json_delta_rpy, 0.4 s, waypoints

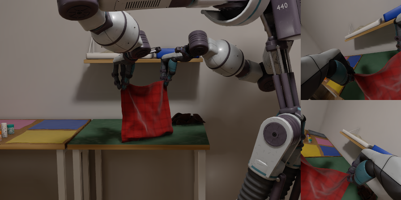R 545 -52 1007, 33 4 -94, 93 -19 32, 0, tips 20 47 154, 31 63 155, 6 60 154. L 579 172 1009, 30 -16 -94, -94 13 -32, 0, tips 20 -48 154, 31 -61 154, 6 -61 155. Base. Camera -784 1398 1202, 69 -71 -14, -72 -70 -1

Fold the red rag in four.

{"right": {"position": {"x": 35.1, "y": -5.2, "z": -26.9}, "rotation": {"roll": -0.3, "pitch": -2.0, "yaw": -0.1}, "thumb": {"thumb_x": 2.8, "thumb_y": 20.3, "thumb_z": -7.2}, "index": {"index_x": -1.5, "index_y": -13.9, "index_z": -5.5}, "middle": {"middle_x": 0.5, "middle_y": -5.3, "middle_z": -2.9}}, "left": {"position": {"x": 34.8, "y": -6.1, "z": -26.0}, "rotation": {"roll": -0.4, "pitch": -2.0, "yaw": 0.5}, "thumb": {"thumb_x": 3.5, "thumb_y": -20.1, "thumb_z": -7.3}, "index": {"index_x": -1.8, "index_y": 13.1, "index_z": -5.3}, "middle": {"middle_x": 0.7, "middle_y": 7.1, "middle_z": -3.7}}, "base": {"forward": 0.0, "left": 0.1, "turn_left": 0.0}}
